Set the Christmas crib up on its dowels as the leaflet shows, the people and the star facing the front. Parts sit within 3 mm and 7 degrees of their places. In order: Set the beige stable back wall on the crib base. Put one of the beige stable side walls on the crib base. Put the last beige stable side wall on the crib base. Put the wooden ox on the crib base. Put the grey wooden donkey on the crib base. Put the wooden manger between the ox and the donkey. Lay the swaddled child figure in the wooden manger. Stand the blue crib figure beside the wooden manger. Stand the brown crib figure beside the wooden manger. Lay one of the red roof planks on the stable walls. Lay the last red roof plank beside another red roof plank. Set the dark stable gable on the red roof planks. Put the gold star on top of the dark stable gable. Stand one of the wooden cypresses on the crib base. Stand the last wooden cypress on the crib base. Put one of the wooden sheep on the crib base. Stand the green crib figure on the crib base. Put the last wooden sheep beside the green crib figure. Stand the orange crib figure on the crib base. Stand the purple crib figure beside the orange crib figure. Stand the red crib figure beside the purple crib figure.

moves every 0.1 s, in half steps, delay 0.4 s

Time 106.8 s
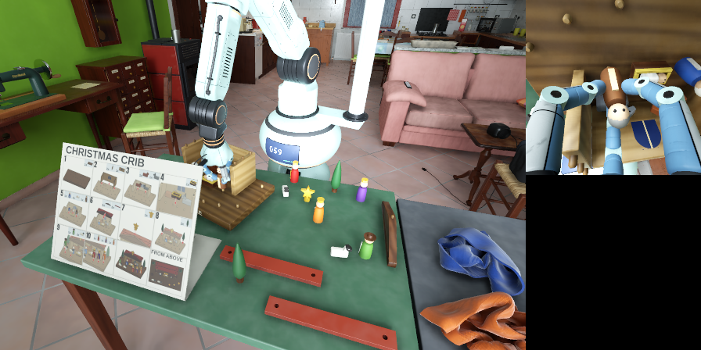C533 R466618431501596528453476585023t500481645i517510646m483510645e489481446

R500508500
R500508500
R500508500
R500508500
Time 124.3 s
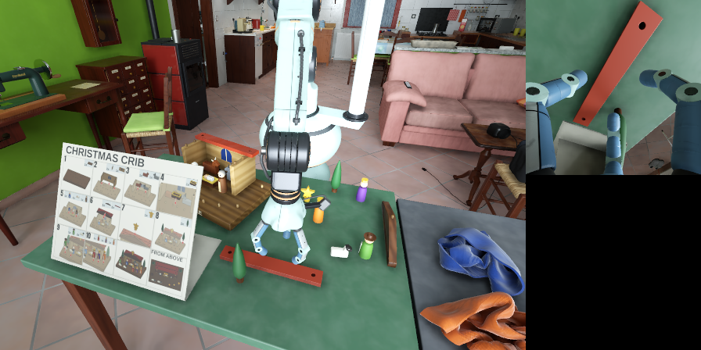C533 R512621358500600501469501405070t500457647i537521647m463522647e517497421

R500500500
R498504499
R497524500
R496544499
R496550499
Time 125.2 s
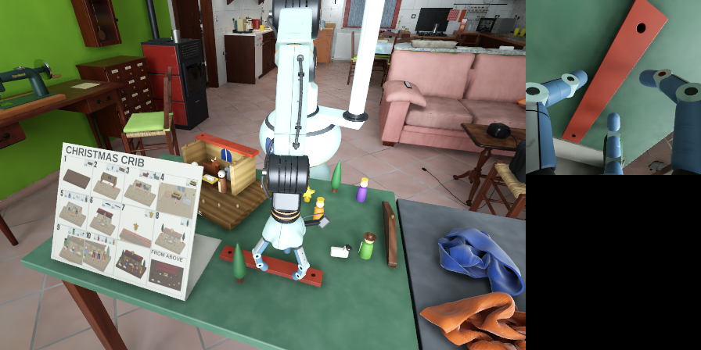C533 R512632356500600500469500405070t500457647i537521647m463522647e517507416

Rt500505499i496498500m504498500
hold
Rt500505500
Rt500504500i496498500m504498500
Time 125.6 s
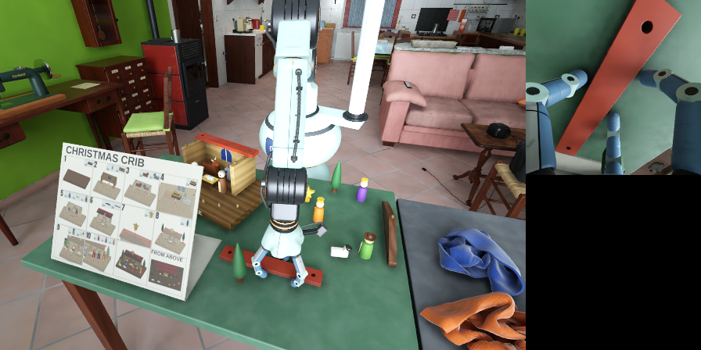C533 R512637356500600500469500405070t500457647i537521646m463521646e517510415

Rt500504500i496498500m504498500
Rt500505500i496498500m504498500
Rt500505500i500501500m500501500
Rt500504500m499501500
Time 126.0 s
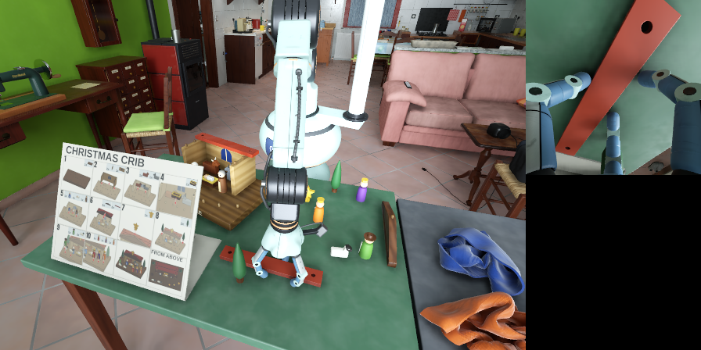C533 R512637356500600499469499405063t500463646i535520646m465520646e517510415

Rt500502499i496498499m504498499
Rt500505498i491495498m509494498
Rt500508497i487492497m513492497
Ri490493498m510494498
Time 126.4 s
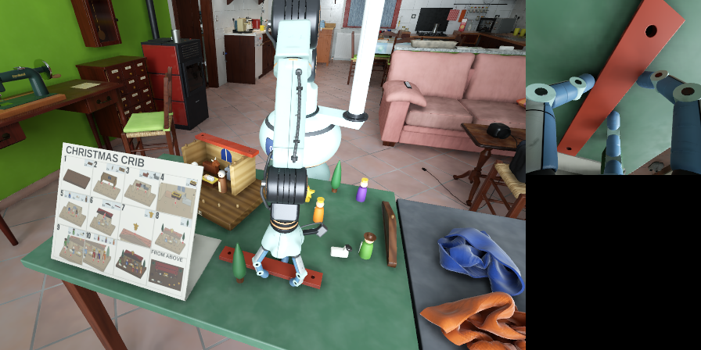C533 R512637356500600499469499405058t500467647i534520646m466520646e517510415

Rt500509498i493493499m507494499
Ri497493499m503493499
Rm502493499
R500500500
R499482502t500510498i498492499m501492499
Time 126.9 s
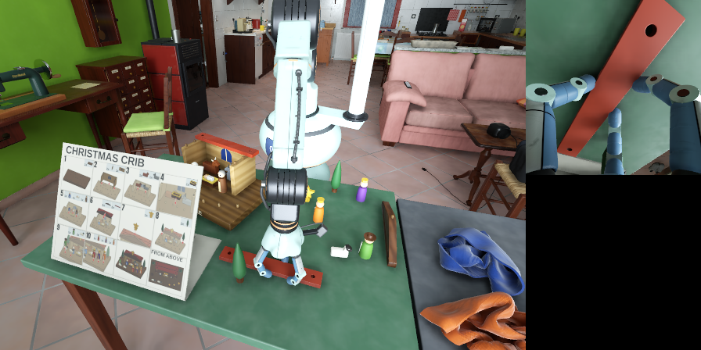C533 R512637356500600500469500405047t500468646i526518645m475517645e517510414

R499460504
R491438518500502500500t500511497i499492499m501492499
R480428538504504498500
R466424565505506497500i500492499m500492499
R457430586508508496500
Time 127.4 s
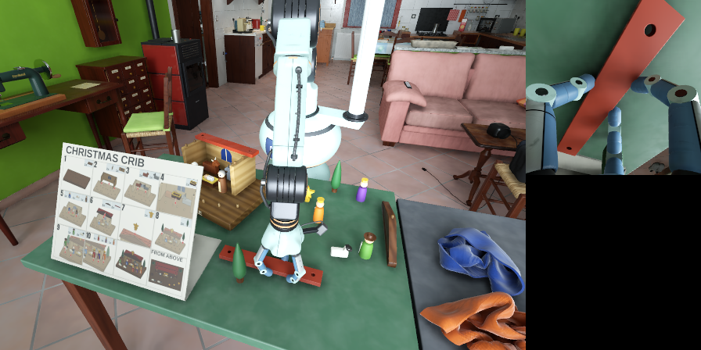C533 R512634356500600500469500405046t500467647i525517645m475516645e517509415

R450436598509510495500
R446440603509510495500i501492499m499492499
R444438601511510496500
R444432601514510496500
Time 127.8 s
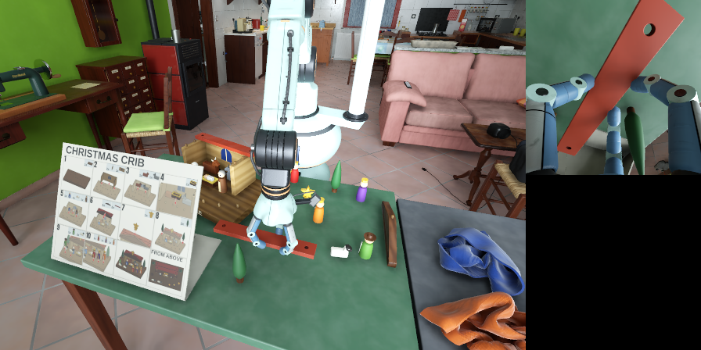C533 R505618369502600503465503406046t500467647i525516645m475515646e513491426

R445430597514510496500
R444430596512512494500
R444440601512512494500
R442452607514510496500
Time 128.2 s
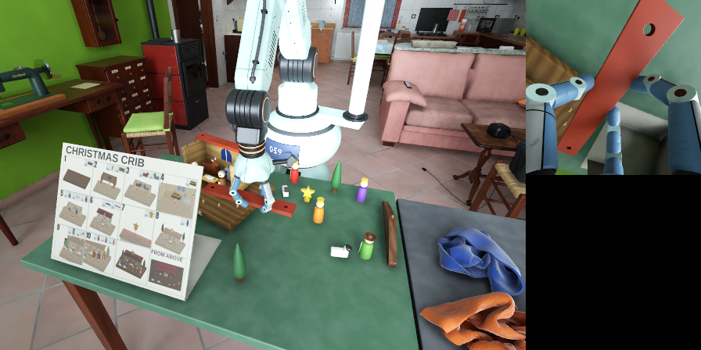C533 R495606389506600508459510409046t500466647i526516645m474515646e508480437

R442464610514510496500
R442474615512510497500
R446486613510508498500
R452500602508506499500
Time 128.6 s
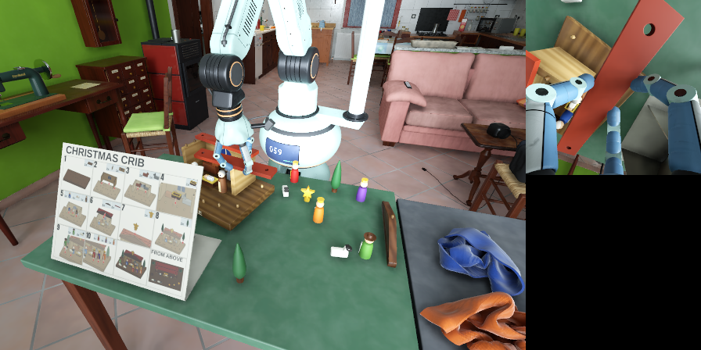C533 R483592410511598515453518414046t500466647i526516645m474515646e505469453

R462518580
R471532556506500499500
R483540530
R494540511502500501500
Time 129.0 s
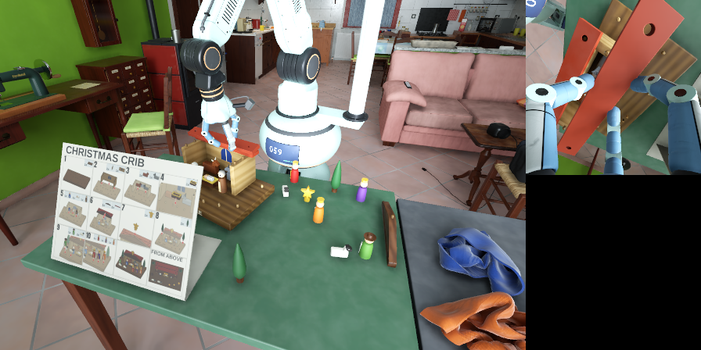C533 R471588434515597520448525419046t500466647i526516645m474515646e502464465

R499524502
R500510500
hold
hold
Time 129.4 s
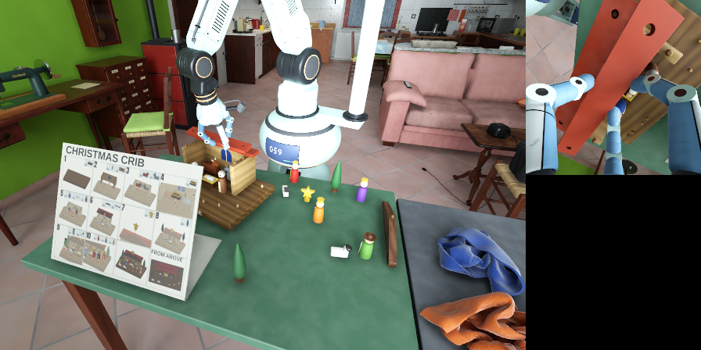C533 R466595445515596523447528420046t500466647i526516645m474515646e496465466

R503500500
R506502499499500502500
R506506499
R502510501
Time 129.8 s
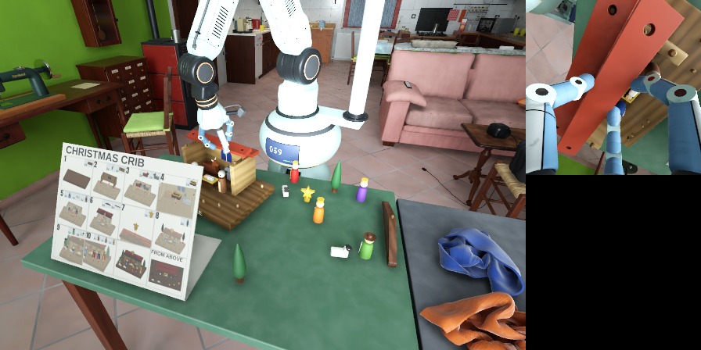C533 R466597445515596523447527420046t500466647i526516645m474515646e495466465

R500510500
R498508499
R500508500
R500510500
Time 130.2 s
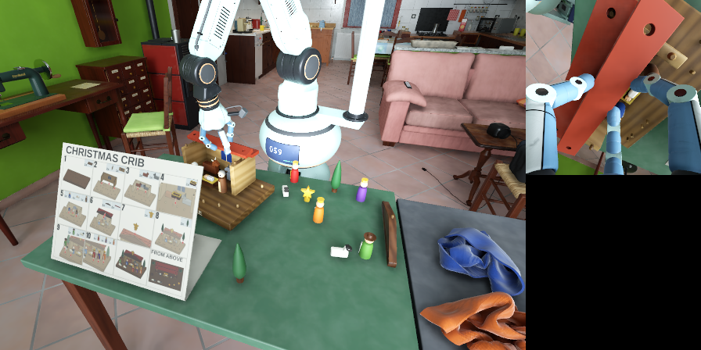C533 R467598445514596522447527420046t500466647i526516645m474515646e495466465

hold
R500502500
hold
hold
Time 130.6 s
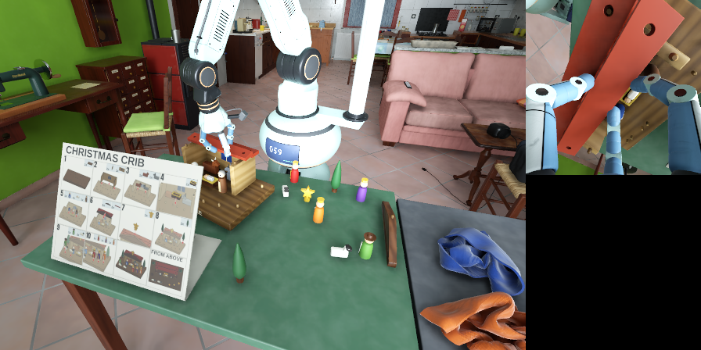C533 R467600445514596522447527420046t500466647i526516645m474515646e494467463

Rt500506498i501497499m500496499
Rt500499500i499500500m500499500
Rt500498500i502501500m498501500
Rt500496500i504502500m496502500
Rt500496500i507503501m493503501
Ri507503501m493503501
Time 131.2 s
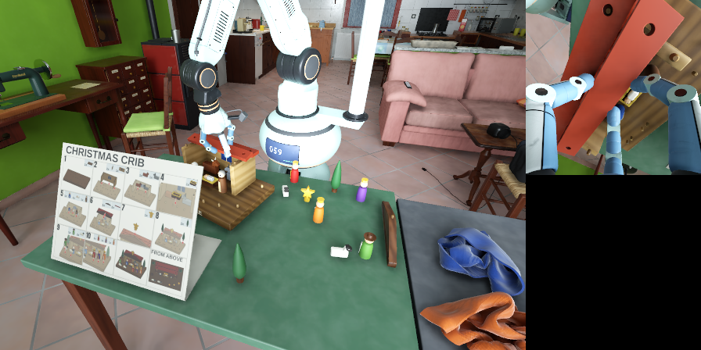C533 R467600445514596522447527420047t500466647i526516645m475515645e493468463

Rt500499500
hold
hold
hold
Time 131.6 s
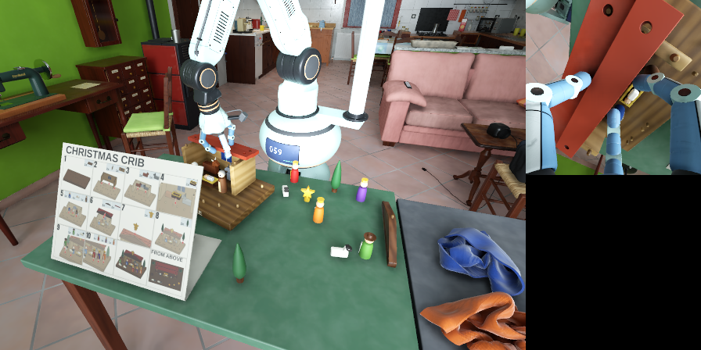C533 R467601445514596523447527420057t500461647i530518646m470518646e493468463

R502498501493500505500t500498499i503501500m497502500
R503498503488500508500
R505496504485500509500t500498500
R503496503485500509500
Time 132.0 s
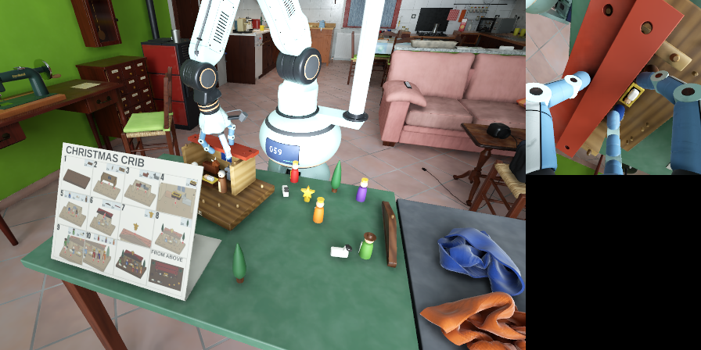C533 R467601445514596522447527420062t500461647i533520646m467519646e493468463

R503498503485502509500
R504498501485502509500
hold
R502498501
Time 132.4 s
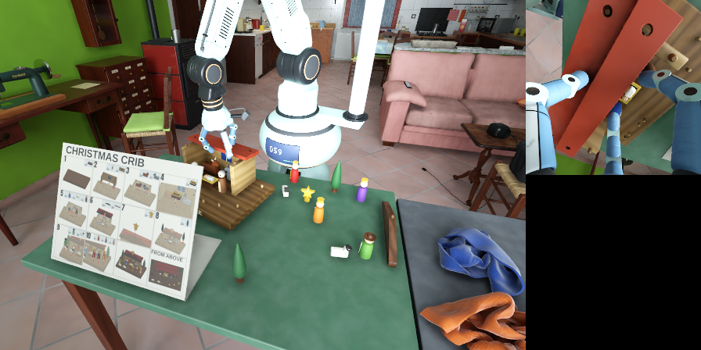C533 R467600445509599514446516418067t500458646i536521646m464521646e496465466

R500500500500500500500
Rt500505500i496498500m504498500
hold
Rt500505500m504498500
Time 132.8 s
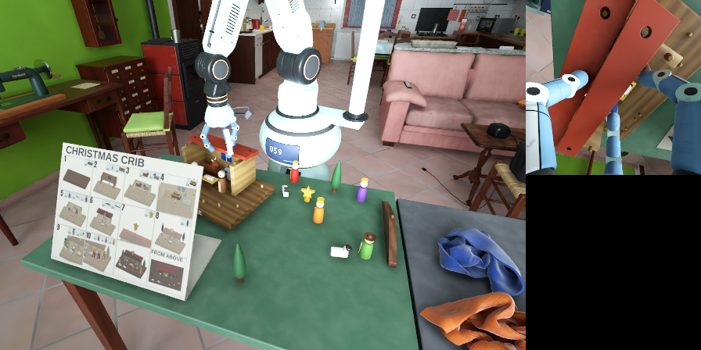C533 R468600445504600506444507417067t500458647i536521646m464521646e499463470

Rt500505500i496498500m504498500
Rt500505500i496498500m504498500
Rt500505500m504497500
Rt500500499i497498500m504497500
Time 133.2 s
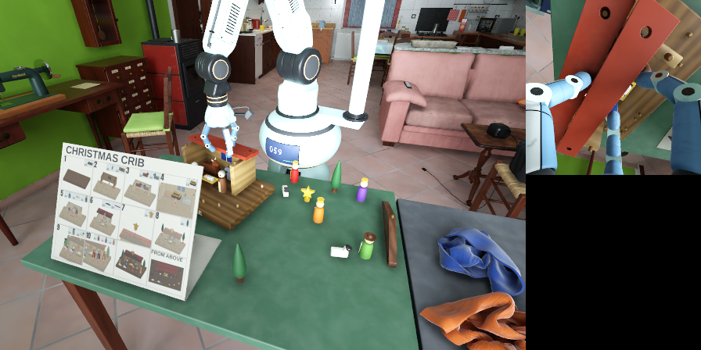C533 R468600445504600506444507417060t500462647i533519646m467519646e499462470

Ri497497500m499500500
Ri497497500
Ri497497500
Rt500499500i496497500
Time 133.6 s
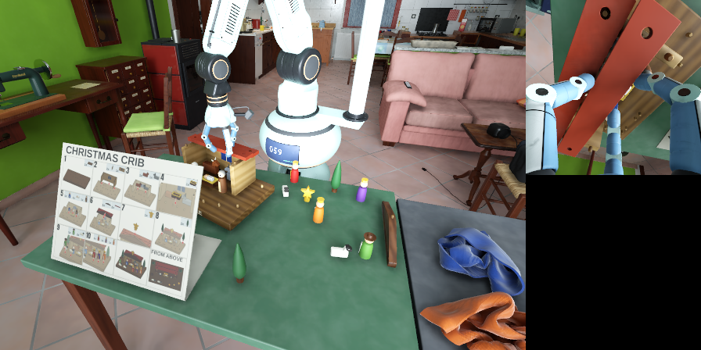C533 R468600445504600506444507417053t500466647i530518646m471518647e499462470

Rt500503500i497498499m505497499
Rt500507499i494496498m509494498
Rt500511497i491494496m513492496
Ri492493497m509494497
